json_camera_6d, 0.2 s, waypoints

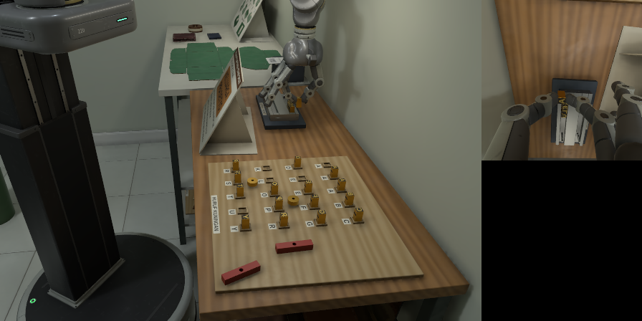R 176 -194 1161, 0 85 53, -100 4 -8, 9, tips 0 -17 175, 30 99 175, 0 15 178, -30 107 171. Base. Camera 1372, 0 -85 -53
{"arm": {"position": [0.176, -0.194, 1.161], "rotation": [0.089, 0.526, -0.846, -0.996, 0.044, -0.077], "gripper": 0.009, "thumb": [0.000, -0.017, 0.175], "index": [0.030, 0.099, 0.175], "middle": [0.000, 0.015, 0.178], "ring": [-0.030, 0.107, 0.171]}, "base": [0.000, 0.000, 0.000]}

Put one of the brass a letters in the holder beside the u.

{"arm": {"position": [0.166, -0.218, 1.202], "rotation": [0.089, 0.528, -0.844, -0.996, 0.044, -0.078], "gripper": 0.000, "thumb": [0.000, -0.007, 0.171], "index": [0.030, 0.099, 0.175], "middle": [0.000, -0.001, 0.170], "ring": [-0.030, 0.108, 0.171]}, "base": [0.000, 0.000, 0.000]}
